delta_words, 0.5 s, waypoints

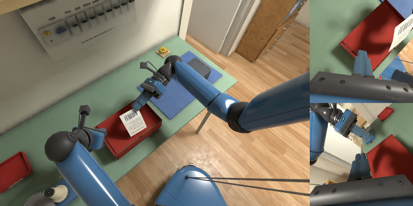R -65 573 317, -65 26 -72, -49 58 65, 0. L -189 611 226, 14 87 48, 96 0 -26, 0. Base. Camera 770, 1 86 50, 100 -1 0

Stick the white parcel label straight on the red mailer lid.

R left 8 down 1 near 6 ccw 2 L right 0 tipaway 0 B500500500
